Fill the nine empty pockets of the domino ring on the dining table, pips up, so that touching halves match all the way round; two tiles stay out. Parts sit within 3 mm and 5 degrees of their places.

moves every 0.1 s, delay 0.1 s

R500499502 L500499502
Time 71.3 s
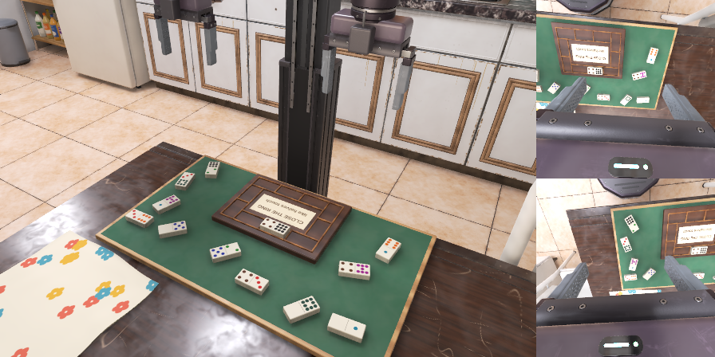C535 R460570462500600500586500449110e461549546 L540568409500600500586500449110e593449429

B501503500
B503511500
R500500500 B506522500
B508532500
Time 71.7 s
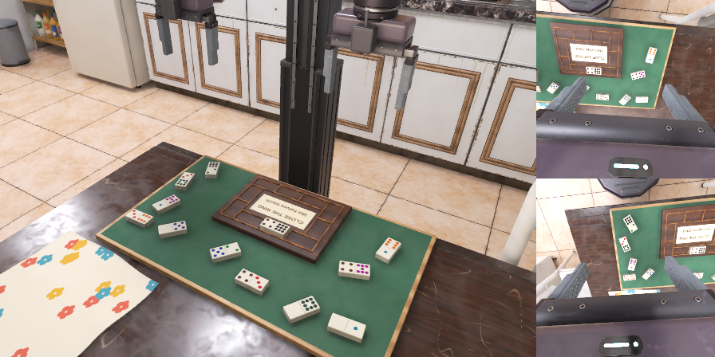C535 R462570461500600500586500448110e463549545 L542568408500600500586500448110e594449428

B511540501
B512546501
B513550501
B513551500
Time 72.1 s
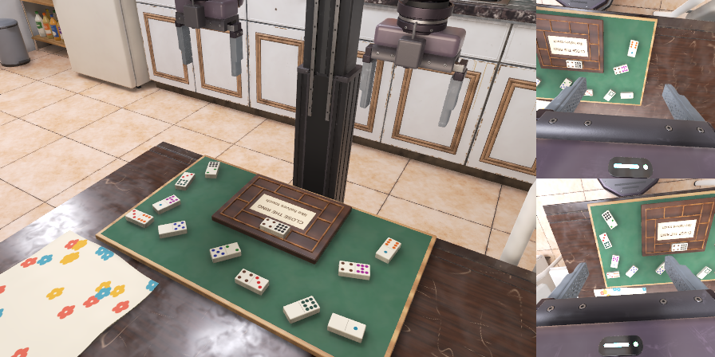C535 R476570445500600500586500449110e475549532 L556569393500600500586500449110e606449416

B513549500
B512545501
B511539501
B509531500
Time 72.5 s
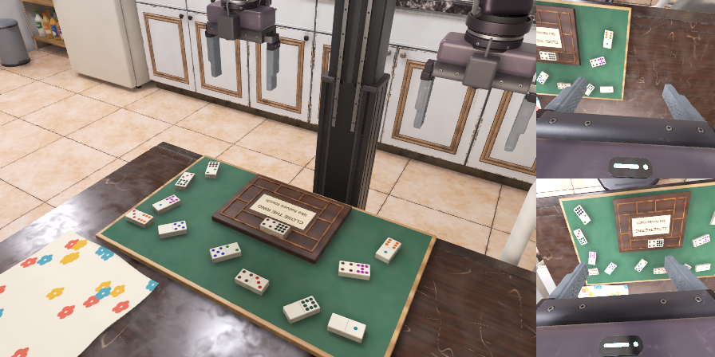C535 R492570429500600501586500449110e491549516 L572569377500600500586500449110e622449400

B506522500
B503512500
hold
hold
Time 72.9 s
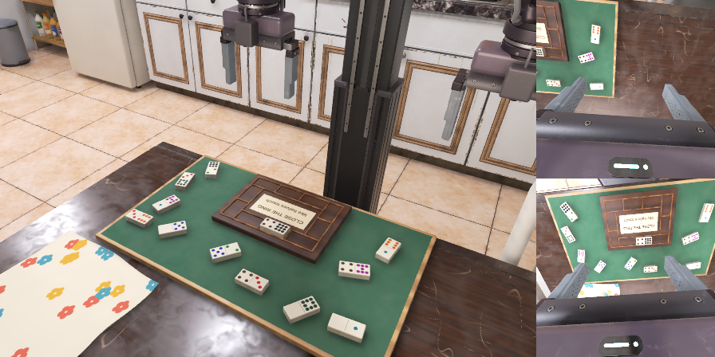C535 R498570423500600501586500449110e498549508 L578569371500600501586501449110e630449392

hold
hold
hold
hold
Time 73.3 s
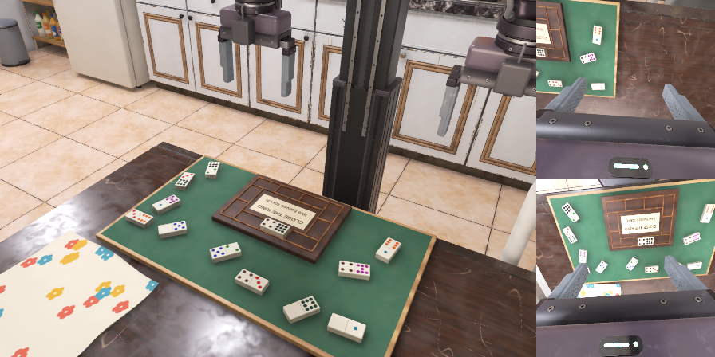C535 R497570424500600500586500449110e498549508 L577568372500600500586500449110e630449392

hold
hold
hold
hold
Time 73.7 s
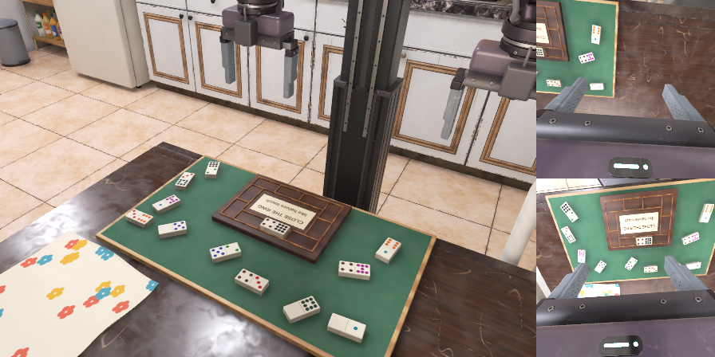C535 R498570423500600500586500449110e498549508 L578569371500600500586500449110e630449392

R500499500
R500498496498498501500
R498496489495495503500
R496493482492492505500
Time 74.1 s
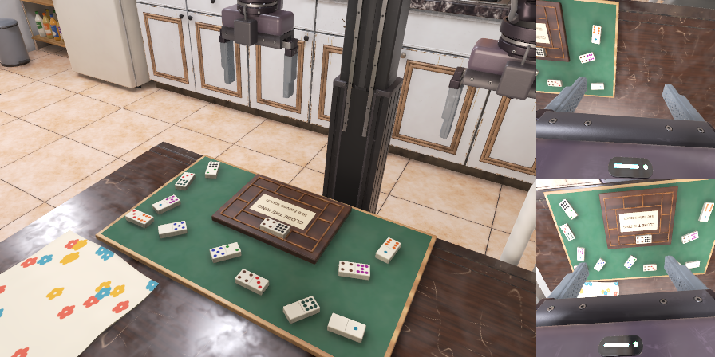C535 R497570422499600498587500451110e498549508 L577568371500600500586500449110e630449392

R496490475490489507500
R496487468487485509500
R497484461485481511500
R500480456484477513500
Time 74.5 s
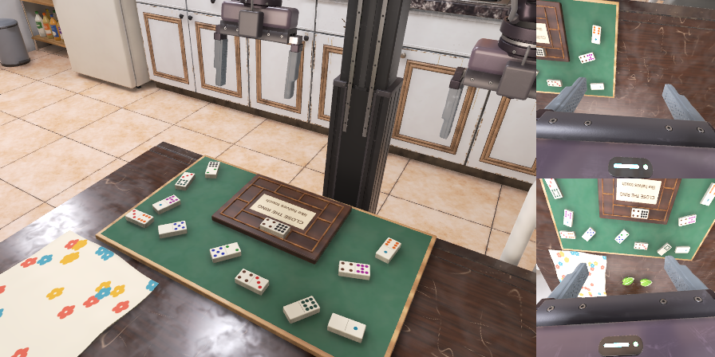C535 R496565409489597480595504469110e492548503 L577568372500600500586500449110e630449392

R505478453483472516500
R509477454483468518500
R513479456485464520500
R518483460487461523500 L500499502
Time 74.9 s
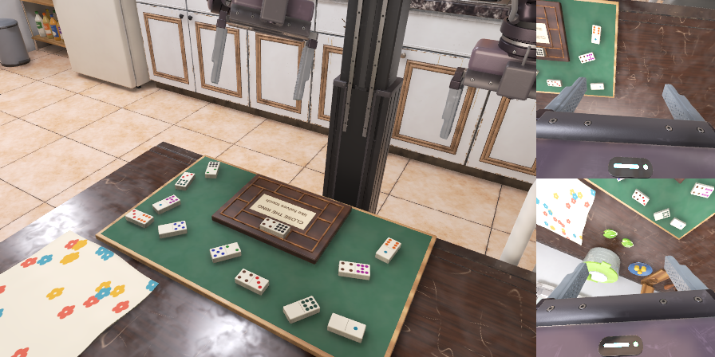C535 R499556388482585450596526509110e481545494 L577569371500600500586500449110e630449392

R520489466489458525500
R520495474491457527500
R519503482494457527500
R513512490498458527500e466469484
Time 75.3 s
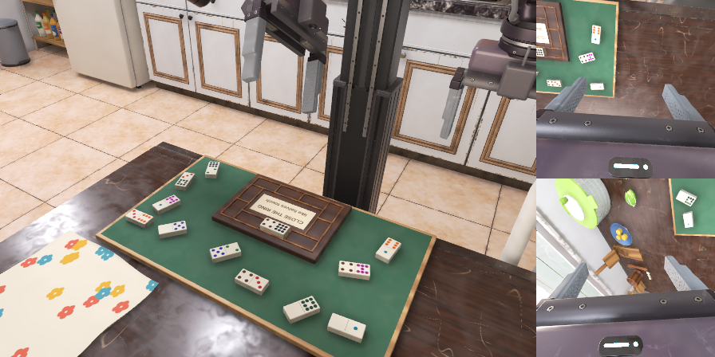C535 R508552373490570429556563554110e464535484 L578569371500600500586500449110e630449392

R506519499501459526500e466465485
R496524507504462524500e467462487
R485529515507465523500e469460491
R474531522510468521500e472458493
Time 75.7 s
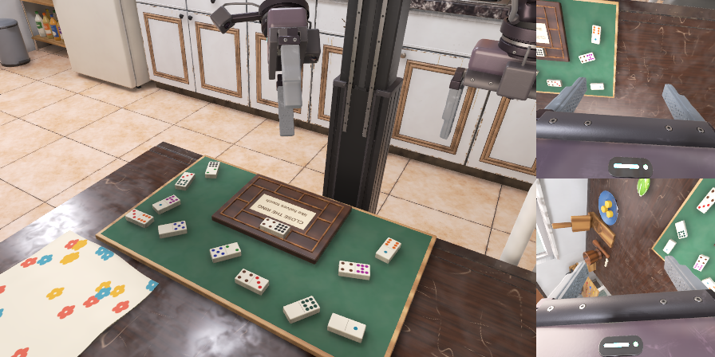C535 R509562373506571430491570571110e449520478 L577569371500600500586500449110e630449392

R463530528513473518500e475457496
R456527532515478515500e479458498
R450523536516482513500e482459500
R446518539517486511500e484462503
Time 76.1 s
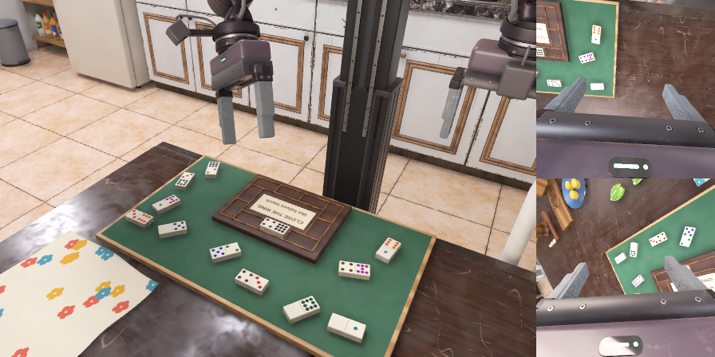C535 R491575385510586449446547570110e437501477 L577569372500600500586500449110e630449392

R445512541517490508500e487464505
R447507542517494507500e489465506
R450503542516497505500e492471507
R454499540515498504500e494475507
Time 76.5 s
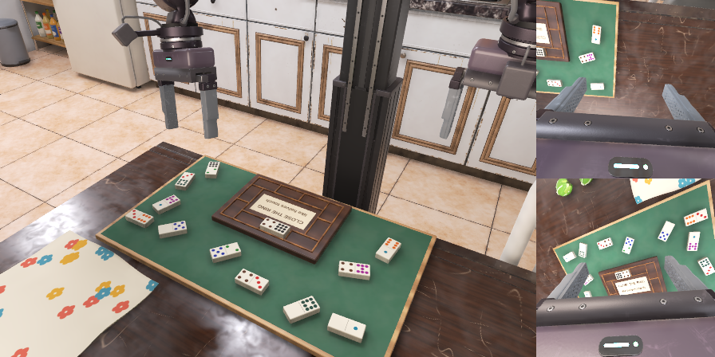C535 R467580403504596474432522570110e431485480 L577568372500600500586500449110e630449392

R459496538513500503500e495476507
R466495534511501502500e496480505
R473494529509502501500e498485506
R478494524508502500500e499486503
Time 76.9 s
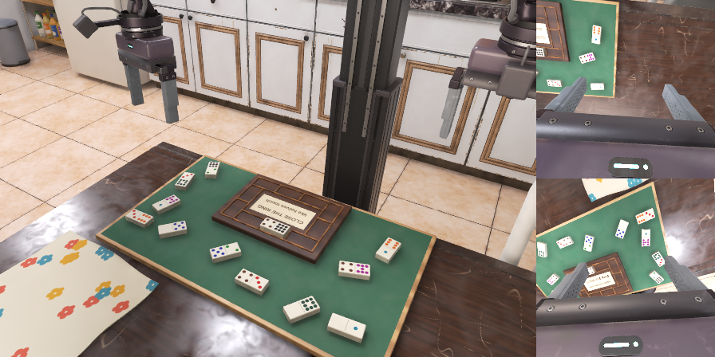C535 R450578418500600492432506573110e428474485 L577568372500600500586500449110e630450392

R483495519506502500500e499491503
R490496512504501500500e499495502
R495498508e501497498
Re501498497
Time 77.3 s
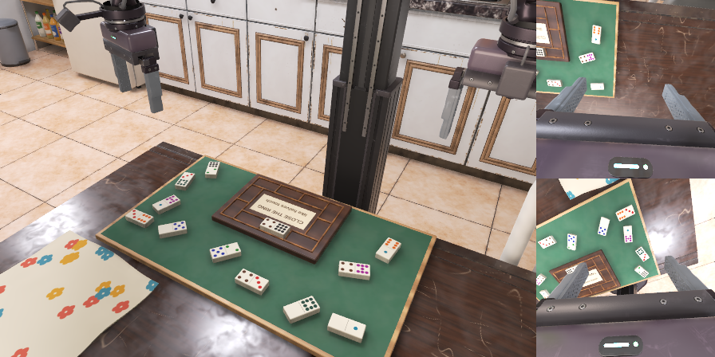C535 R444577425500600500433500575110e427470487 L577569372500600500586500449110e630449392

hold
hold
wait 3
R501499502
hold
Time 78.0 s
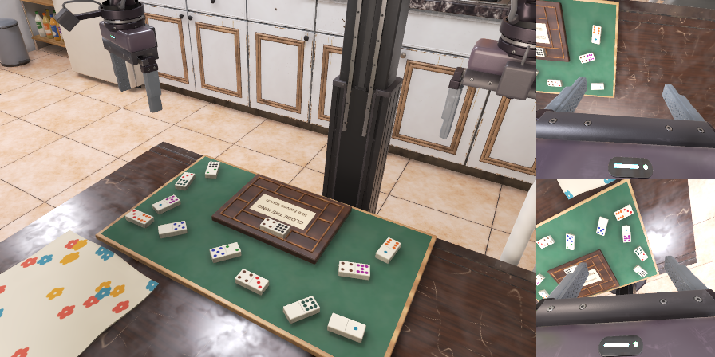C535 R443576425500600500433500574110e427469487 L577568372500600500586500449110e630449392

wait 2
L501499501
L502499500
L505498498499502500500
L508497497499503500500
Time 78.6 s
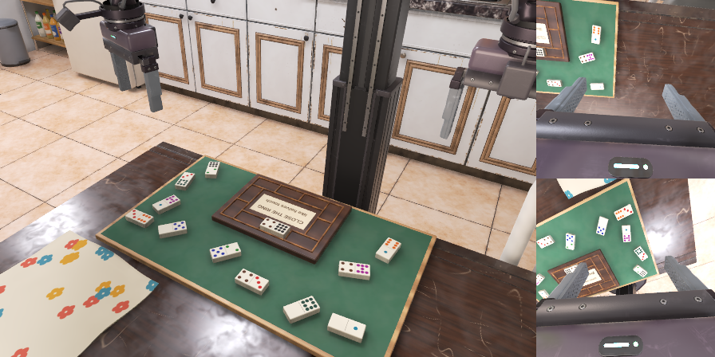C535 R443576425500600500433500574110e427469488 L578568371500600500586500449110e630449392

L510497496499503500500
L513497495499504500500
L515496494498506500500
L518496494498507500500
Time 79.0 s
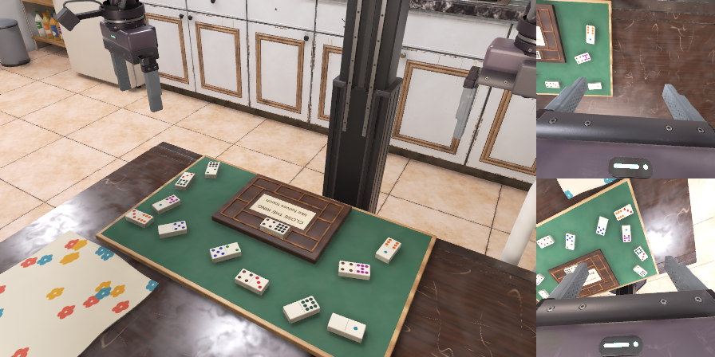C535 R444576425500600500433500574110e427469488 L582567369500600499583500444110e634449394

L519496494499508500500
L519496494499509500500
L520497496498510500500
L520499498499511501500
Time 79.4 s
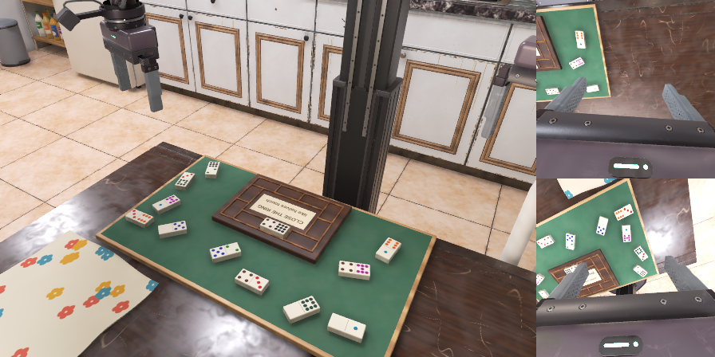C535 R444576425500600500433500575110e427469488 L590566366499600497575499434110e641450399

L518501500499513501500
L516502502499514502500e513508511
L513504504500515503500e515513512
L510507507500517503500e515518511
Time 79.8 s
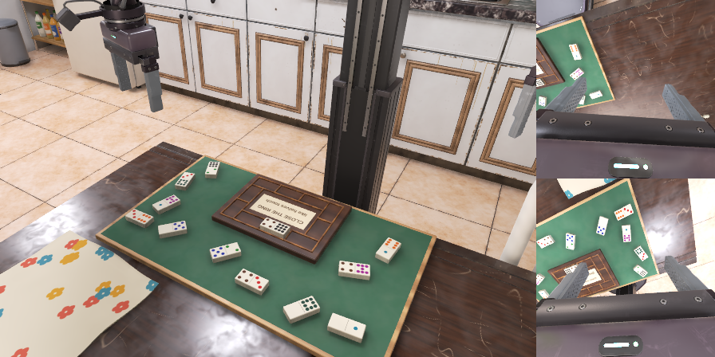C535 R444576425500600500433500574110e427469488 L598567365496600496561499421110e648453405

L506509510500520504500e513519510
L500511512500521505500e511522508
L494512513500523505500e511527507
L488513515500525506500e510531506
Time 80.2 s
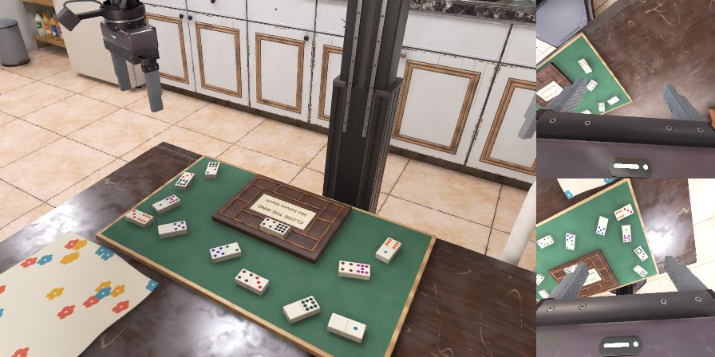C535 R444576425500600500433500574110e427469488 L600571368488599499536503407110e654460410

L482515516500527507500e507533503
Re500500497 L475515517499530508500e502534501
Re500501498 L470514518498532509500e499534499
L466512518496533510500e496532496
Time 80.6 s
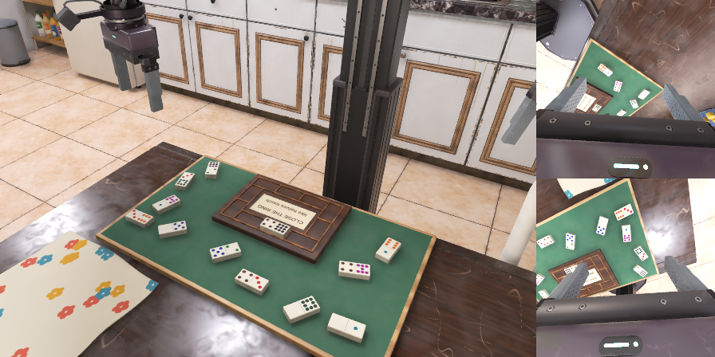C535 R444576425500600500433500574110e427469487 L592578374479598505494504400110e657472411

L460509518495536510500e491530491
L459508520494537510500e487528488
L458505518493538510500e484525486
L459504518492539510500e480524484
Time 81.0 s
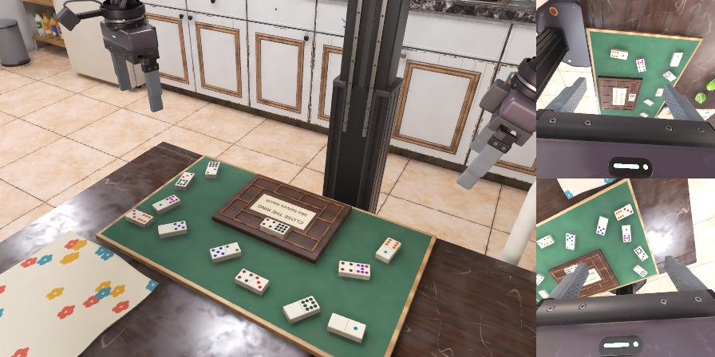C535 R444576425500600500433500574110e427470488 L575583382469594513444493418110e654484409

L459501517491540510500e478519482
L462500517490540509500e475514480
L465498515489540508500e473510479
L469497514489540507500e472507479
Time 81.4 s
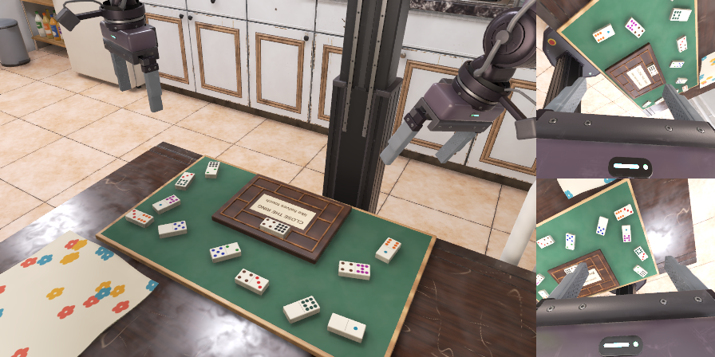C535 R444576425500600500433500574110e427469488 L557584389466592521409474467110e645492401

L473497512488540507500e471502479
L477496509488539506500e472497480
L481495507488538505500e472493481
L485496504488537503500e472491482
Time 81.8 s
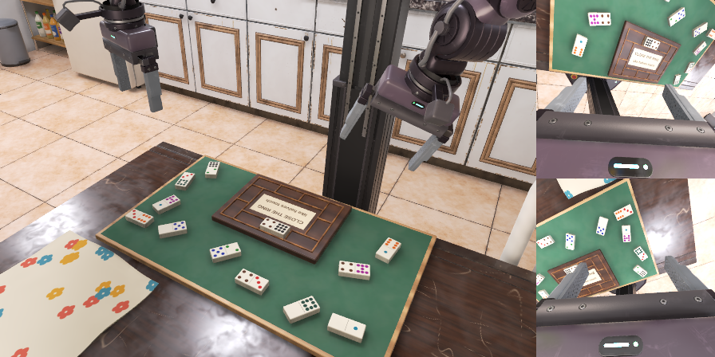C535 R443576425500600500433500574110e427470488 L545583393471593524411464530110e633493392

L489496500488535502500e471488483
L493496497489534501500e473485485
L496495495489532500500e477484488
L498495493489529499500e479484490
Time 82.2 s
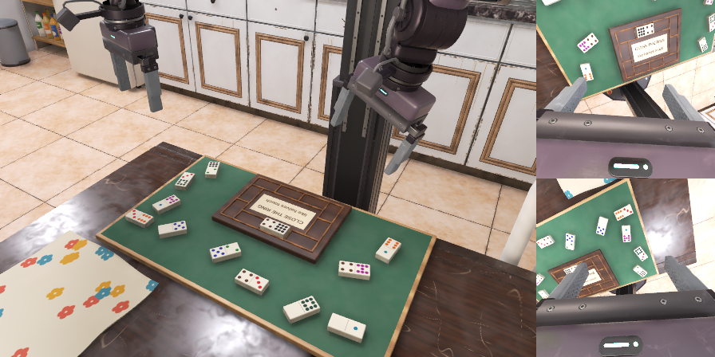C535 R443576425500600500433500575110e427470488 L539582393481596521443472577110e622488385

L501495491490527498500e479483491
L502495490491525498500e481484493
L502495489492523498500e481483494
L503495489493520497500e482484495
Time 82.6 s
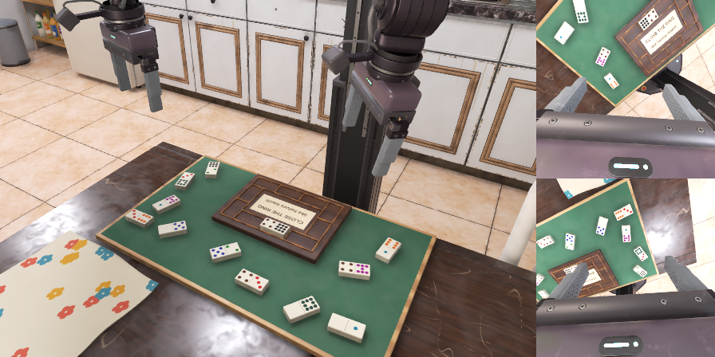C535 R443576425500600500433500575110e427469488 L539580389490599512481486597110e614480381

L504494489494517497500e485487496
L505494490495514497500e489488498
L505496492495511497500e491489498
R501499501 L503496493496509498500
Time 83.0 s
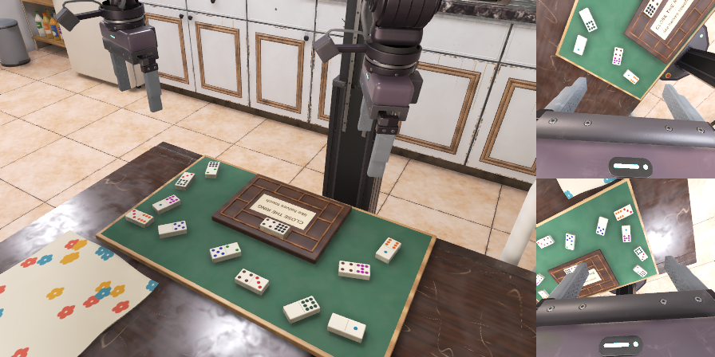C535 R443576425500600500433500575110e427469488 L540578384497600504507496600110e608474380

L502497495497507498500
L502498497
hold
L501499501500500500500
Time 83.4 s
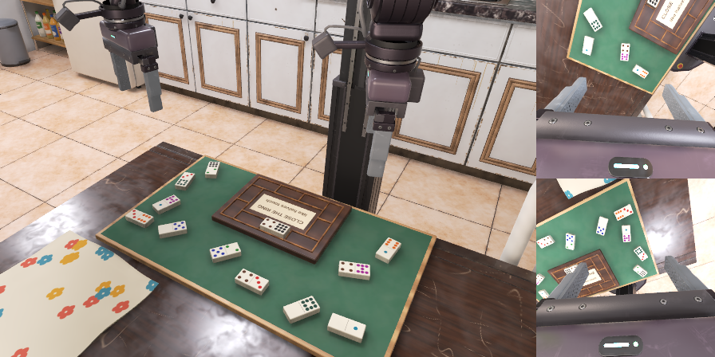C535 R443576425500600500433500574110e427469488 L541577381500600500518500598110e606471379

L501499501
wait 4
L502499502
hold
hold
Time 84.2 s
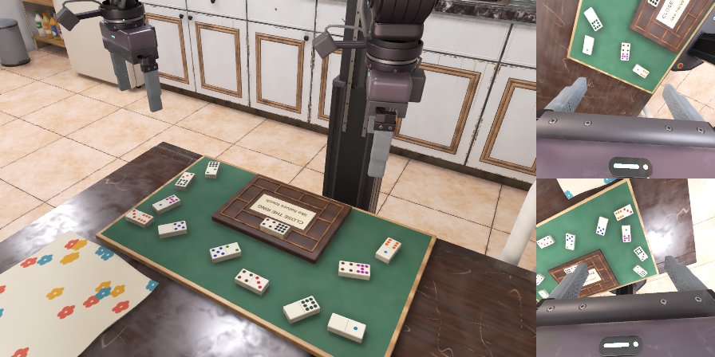C535 R443576425500600500433500575110e427469488 L542576381500600500518500598110e607471380

hold
R501501501 L500501501
R501506501e501506496 L500506501e495505500
R500511501e501513497 L501512501e497511500
R500516501e501518497 L501516501e498518500
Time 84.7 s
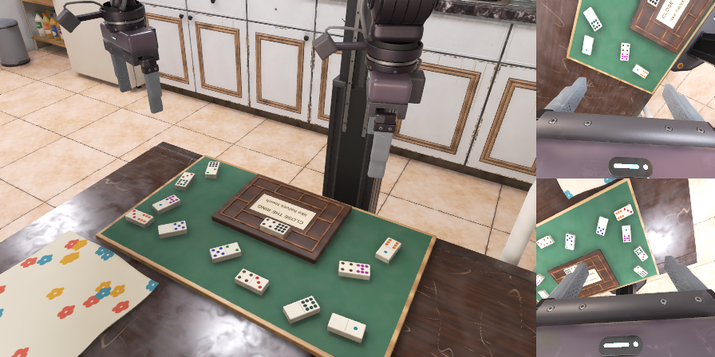C535 R444578425500600500433500574110e427470488 L541578381500600500518500598110e606472379

R501521501e501522497 L501520501e498522500
R501525501e501525496 L501525501e496524500
R501526501e501525496 L501526501e496525500
R500524501e501524496 L501524501e497524500
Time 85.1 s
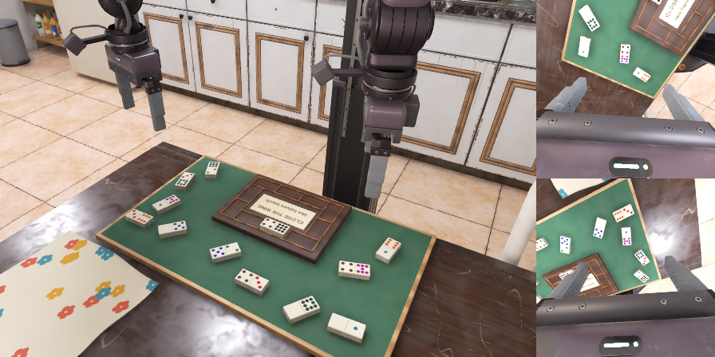C535 R443587425500600500433500574110e427480487 L542587381500600500518500598110e606481379

R500519501e501521497 L500520501e498521500
R501518501e501520497 L500518500e498520500
R501520501e501523497 L501520501e498522500
R501521501e501523497 L501521501e498523500
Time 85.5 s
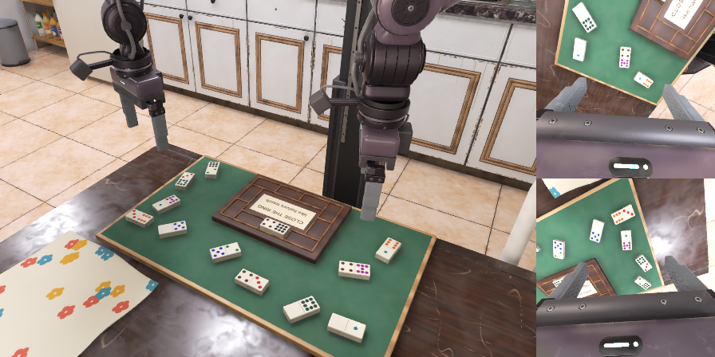C535 R443597425500600500433500575110e427489487 L541597381500600500518500598110e606491379

R500520501e501523497 L501521501e498523500
R501519501e501521497 L501520500e498521500
R501519501e501521497 L501519501e498520500
R501521501e501523497 L500521501e498522500
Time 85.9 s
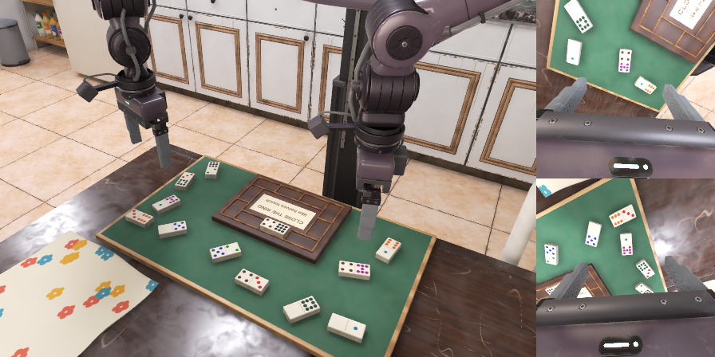C535 R443607425500600500433500575110e427499487 L542607381500600500518500598110e606500379

R500521501e501523497 L501521501e498523500
R500521501e501523497 L501521501e498522500
R501520501e501522497 L500520501e498522500
R501518501e501521498 L500518501e499521500
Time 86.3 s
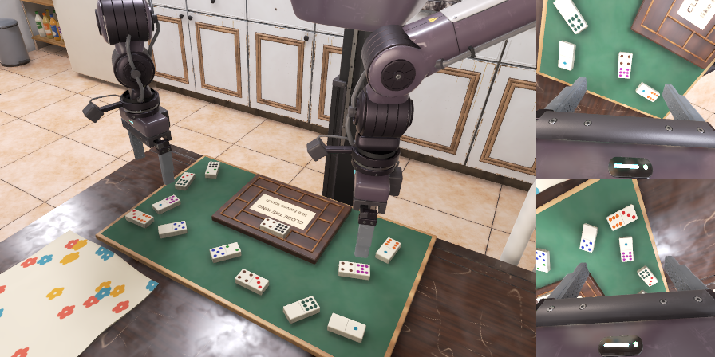C535 R443617425500600500433500574110e427509487 L542617381500600500518500598110e606510379

R501513501e500518499 L501513501e499518501
R501507501e501513498 L501507500e498512500
Re501505497 L501502501e497505500
hold
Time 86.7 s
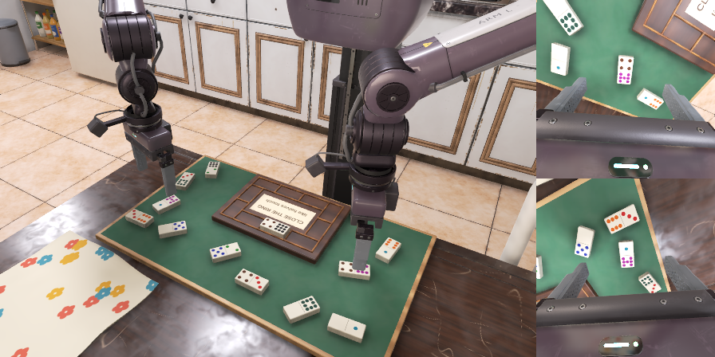C535 R443623425500600500433500574110e427516488 L542623381500600500518500598110e606517380

hold
hold
R500506501500501500460
R500512501500501500460
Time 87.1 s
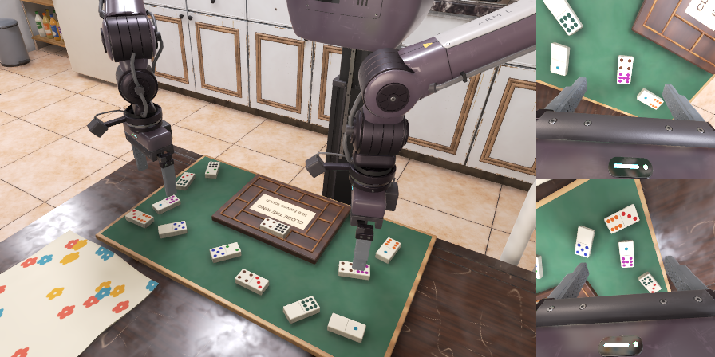C535 R443623425500600500433500575110e427516488 L542623381500600500518500598110e606517379

R500520501500500500460
R500525500
R500522501500500501460
R500514501500500501460
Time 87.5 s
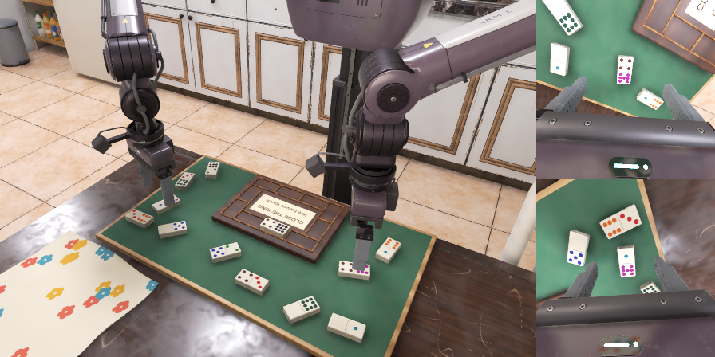C535 R443632425500600500434500575073e427520485 L542623381500600500518500598110e606517380

R501507501499500500467
hold
hold
hold
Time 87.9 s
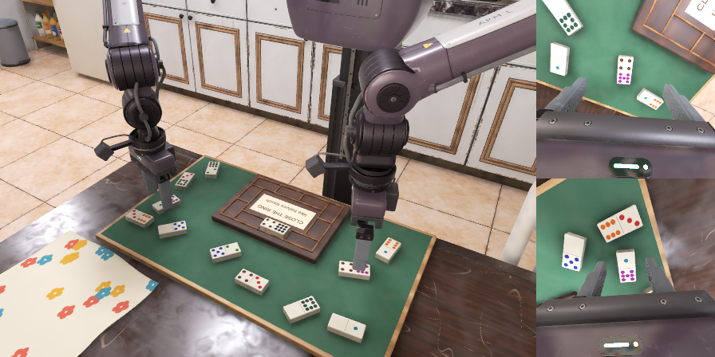C535 R443635425500600500434500575049e428523485 L542623381500600500518500598110e606517380

R500499501
hold
hold
R500503500
R500508500
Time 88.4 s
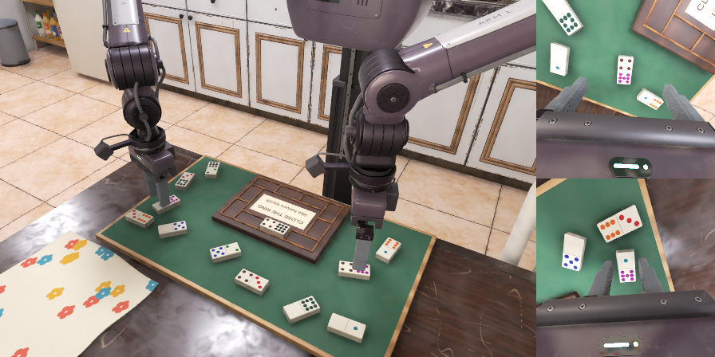C535 R443635425500600500434500575037e428522485 L542623381500600500518500598110e606517380

R500510501
R501509501
R501506501
R501504501500500500463
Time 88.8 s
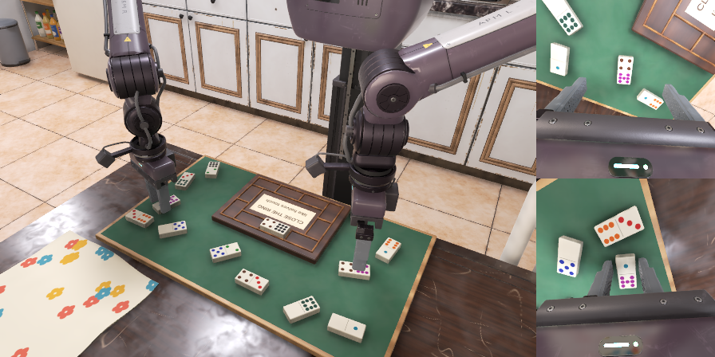C535 R443640425500600500434500575037e428525484 L542623381500600500518500598110e606517380

R500502501
hold
hold
hold
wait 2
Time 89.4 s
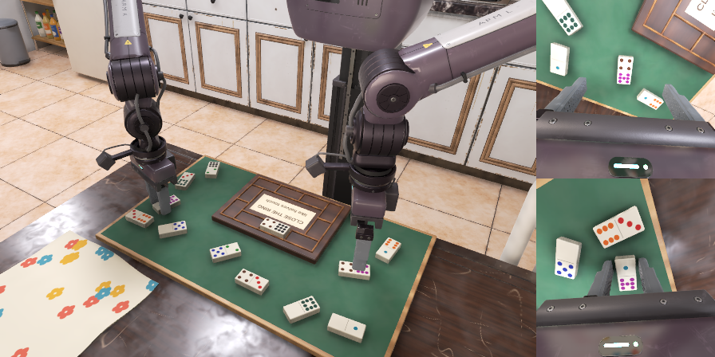C535 R443641425500600500434500575037e428525483 L542623381500600500518500598110e606517380

hold
hold
hold
R501498501 L501500501500500500460
R501491501 L500505501500501500460
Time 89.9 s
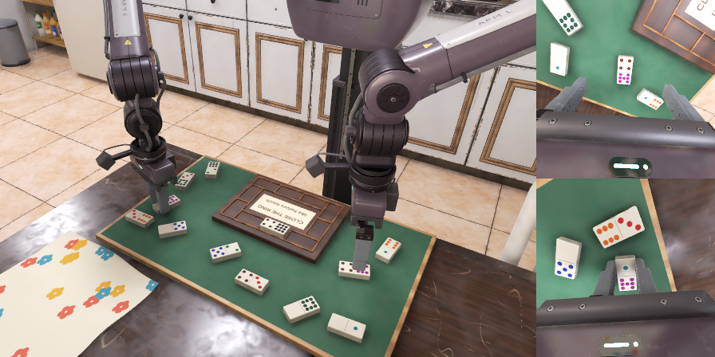C535 R443640425500600500434500575027e428525483 L542623381500600500518500598110e606517380

R501483501500502500500 L500511500500501500460
R504480500500510500500e499491500 L501519500
R507480500500520500500 L501524500
R513485501500532500500 L501522500499500500460
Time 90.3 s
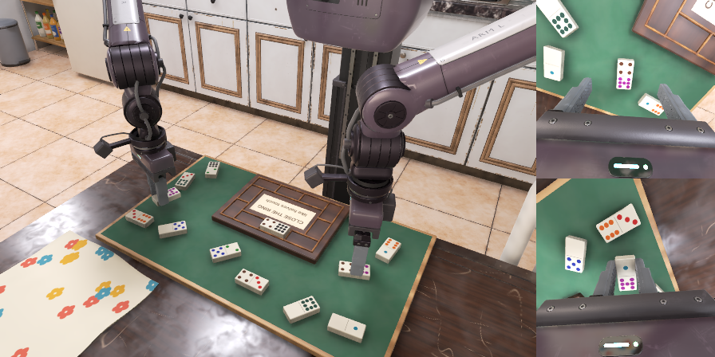C535 R444634425500600500443500582027e428522485 L542630381500600501519499598088e605520379

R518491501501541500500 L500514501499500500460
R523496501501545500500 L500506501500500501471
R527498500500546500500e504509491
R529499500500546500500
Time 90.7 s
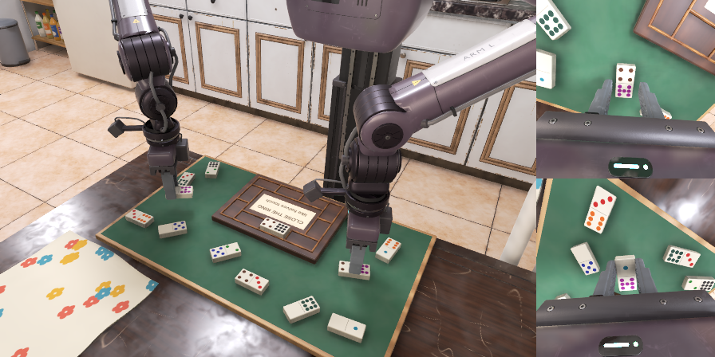C535 R452630425500600500501500600027e428525486 L541635381500600500519500598037e603524379

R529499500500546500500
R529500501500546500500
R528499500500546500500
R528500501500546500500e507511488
